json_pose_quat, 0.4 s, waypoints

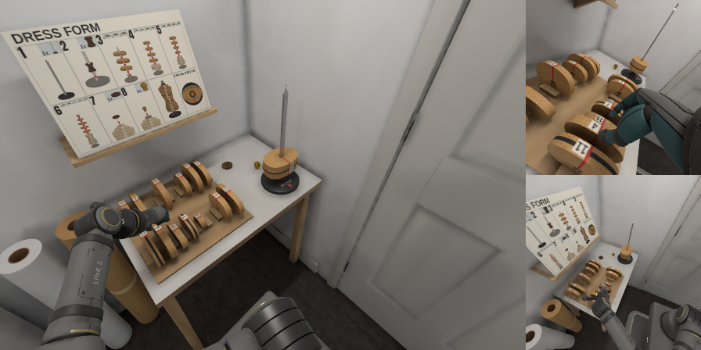R 517 8 136, 35 -2 -94, -5 -100 1, 15, tips 13 20 105, 13 59 105, 5 36 62. Base. Camera -1 100 717, 52 -53 -67, -71 -71 0
{"arm": {"position": [0.517, 0.008, 0.136], "rotation": [0.007, 0.984, -0.025, 0.176], "gripper": 0.015, "thumb": [0.013, 0.020, 0.105], "index": [0.013, 0.059, 0.105], "middle": [0.005, 0.036, 0.062]}, "base": [0.000, 0.000, 0.000]}

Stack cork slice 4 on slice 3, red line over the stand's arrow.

{"arm": {"position": [0.520, 0.005, 0.115], "rotation": [0.005, 0.985, -0.021, 0.172], "thumb": [0.013, 0.020, 0.104]}}
